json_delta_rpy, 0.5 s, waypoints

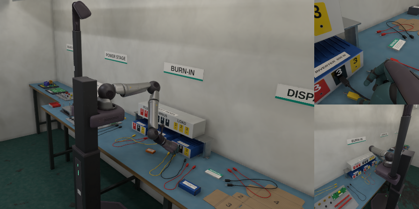R 419 -305 54, 53 24 -82, 41 -91 0, 16, tips 15 25 124, 15 68 126, 7 43 74, -10 40 66, -22 39 60. Base. Camera -786 -1359 887, 66 69 -29, 73 -68 5

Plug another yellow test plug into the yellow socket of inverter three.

{"arm": {"position": {"x": 22.6, "y": 14.0, "z": -32.2}, "rotation": {"roll": 0.3, "pitch": 0.4, "yaw": -0.5}, "grip": 0.00, "thumb": {"thumb_x": 0.9, "thumb_y": 9.1, "thumb_z": -1.2}, "index": {"index_x": 0.6, "index_y": -9.0, "index_z": -2.1}, "middle": {"middle_x": 0.0, "middle_y": 0.0, "middle_z": -1.0}, "ring": {"ring_x": 0.0, "ring_y": 0.0, "ring_z": -1.1}, "little": {"little_x": 1.0, "little_y": 0.0, "little_z": -1.5}}, "base": {"forward": 0.1, "left": 0.0, "turn_left": 0.0}}
